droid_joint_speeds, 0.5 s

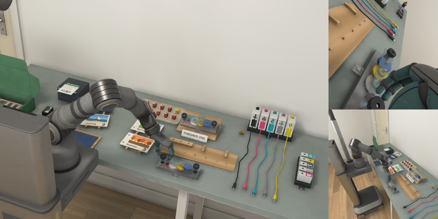R joints 97 42 60 124 84 -61 -55, 296 -331 53, 0 0 -100, -18 -98 0, 30, tips 13 18 104, 20 60 105, 5 60 105. Torso joints 536. Base. Camera -949 -703 1166, 79 24 -56, 34 -94 7

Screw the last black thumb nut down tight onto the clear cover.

[-0.03, 0.01, -0.01, -0.03, 0.03, -0.04, 0.04, 0.76, 0.000, 0.004, 0.000, 0.000, -0.016, 0.000, 0.000, -0.019, 0.000, 0.000, 0.000, 0.000, 0.000]
